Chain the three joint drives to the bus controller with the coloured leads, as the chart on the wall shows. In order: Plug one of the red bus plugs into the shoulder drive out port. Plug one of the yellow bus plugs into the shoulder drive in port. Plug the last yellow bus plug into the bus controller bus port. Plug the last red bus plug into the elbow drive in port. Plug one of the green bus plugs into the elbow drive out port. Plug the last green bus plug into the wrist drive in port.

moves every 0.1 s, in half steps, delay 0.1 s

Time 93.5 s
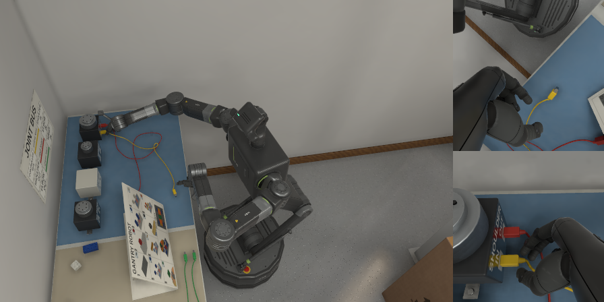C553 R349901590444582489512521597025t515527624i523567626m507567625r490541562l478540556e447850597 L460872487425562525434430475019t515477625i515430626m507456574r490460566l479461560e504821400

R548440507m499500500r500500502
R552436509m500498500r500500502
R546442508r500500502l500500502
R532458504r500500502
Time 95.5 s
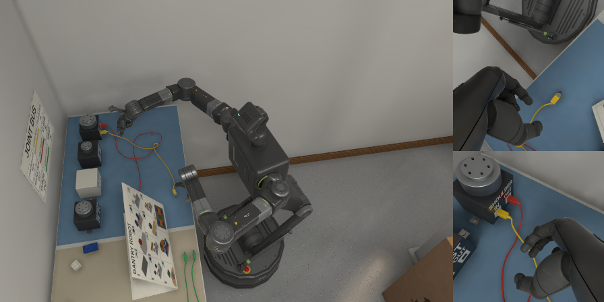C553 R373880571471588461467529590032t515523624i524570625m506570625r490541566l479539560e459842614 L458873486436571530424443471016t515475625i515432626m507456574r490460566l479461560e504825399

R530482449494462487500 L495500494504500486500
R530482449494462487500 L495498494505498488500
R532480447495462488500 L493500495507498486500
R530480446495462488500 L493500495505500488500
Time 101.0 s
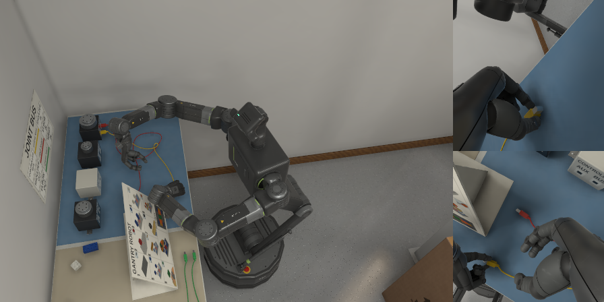C553 R411862508575565488434571475032t515523624i524570625m506570625r490541566l479539560e437838579 L448906495477587544409496460003t515467625i516442626m507456574r490460566l479461560e492853417

L503486497t502481493i503517492m500500497
R506500498 L506462492t502480493i503519493m500500497r500500497l501499497
L504440492498500507500m500500497r500500497
R507500499 L493432495494502515500m500500497l500500498
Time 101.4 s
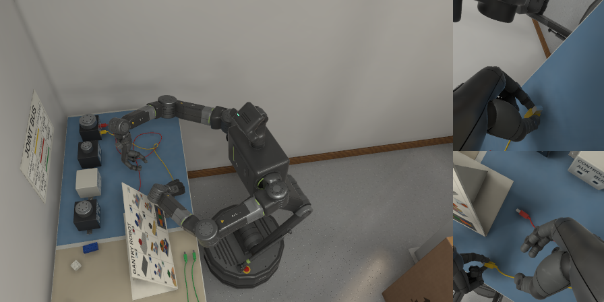C553 R411862508575565488434571475032t515523624i524570625m506570625r490541566l479539560e437838579 L448902495477587544409496460002t515466624i516442625m507456570r490460562l479460556e492851416

R507500499 L483440501491502526500i504519492m500500497r500500497l500500498
R507502499 L474454506487504534500
R507502499 L471466509485504538500m500500497r500499497l500499498
R507502499 L469472510484504537500
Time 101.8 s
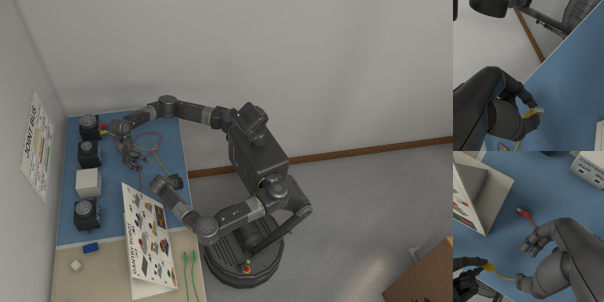C553 R412863508575565488434571475032t515523624i524570625m506570625r490541566l479539560e438839580 L443891495461584538411476462001t514465624i521443626m507456567r490460559l479460554e492842415

R507502499 L469474510484502540500t505481493m500500497l500499498
R507502499 L468474508484502540500t507481493i498519491r499499498
R507500499 L468474508485502538500
R509500498 L468474508485504538500t508481493m500499499r499499499
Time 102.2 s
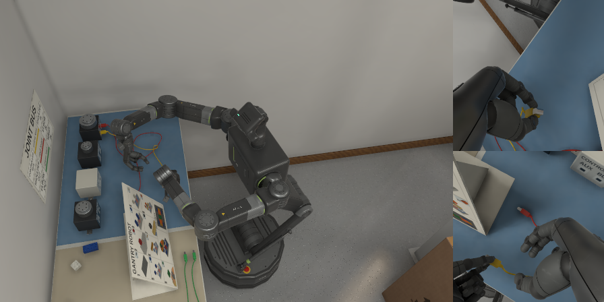C553 R413864508575565488434571475032t515523624i524570625m506570625r490541566l479539560e438839580 L436886497441575530420449468000t513465624i520443626m507456564r490459557l478459552e491834417

L474476509487504534500
R506500498 L480480507489502527500i502519492r500498499
R504500499 L487488503493500519500
hold
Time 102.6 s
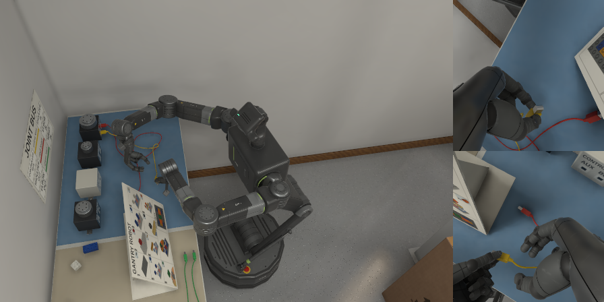C553 R414864508575565488434571475032t515523624i524570625m506570625r490541566l479539560e438840581 L430882498427563526432431475002t517466624i519443626m507455563r490458556l478459551e490828419

hold
hold
hold
R512514490499498506500
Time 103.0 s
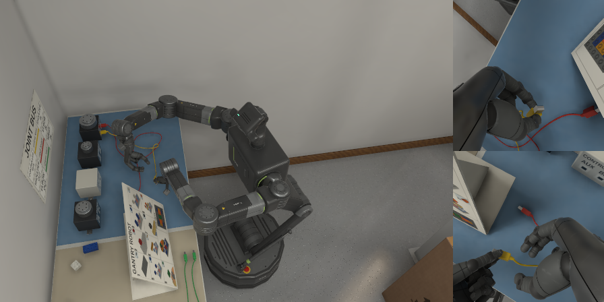C553 R414864508575565488434571475032t515523624i524570625m506570625r490541566l479539560e438840581 L429882498425561525434429475002t517466624i520443626m507455563r490457556l478459551e490827419

R520532481496498511500
R528548474496496514500
R529550473494496515500
R529546478496496511500
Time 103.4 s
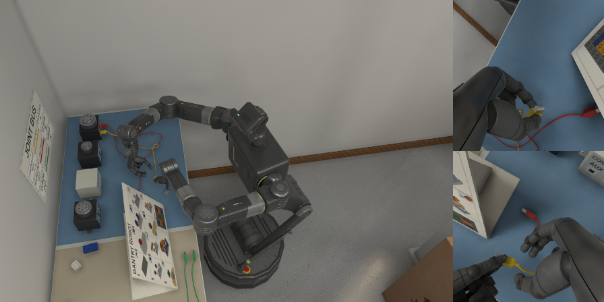C553 R417872504570570488430565472032t515523624i524570625m506570625r490541566l479539560e439842582 L429882498425561525434429475002t517466624i520443626m507455563r490457556l478459551e490827419

R527538485498498507500
R525528489
R525522492
R523518496
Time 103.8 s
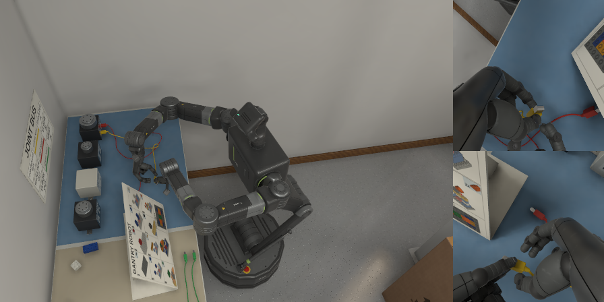C553 R422879501567573488427562470032t515523624i524570625m506570625r490541566l479539560e440846584 L429882498425561525434429475002t517466624i520443626m507455563r490457556l478459551e490827419

R522518498
R514510498
R506502498 Lt505481493
hold
